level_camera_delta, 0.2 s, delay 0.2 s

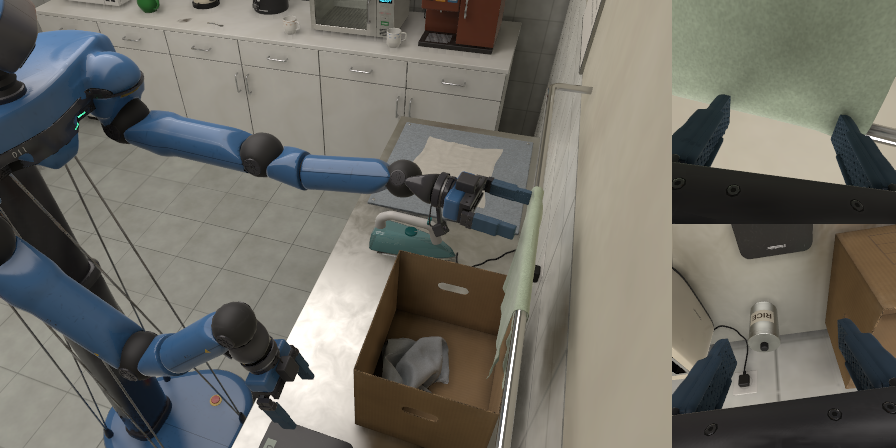R -109 911 488, 39 91 -11, 29 -1 96, 94. L 303 638 695, 87 0 -50, 50 -1 87, 93. Camera 1256, -3 68 73, 100 4 0

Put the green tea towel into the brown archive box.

R504502501500500500500 L516506537499496500501
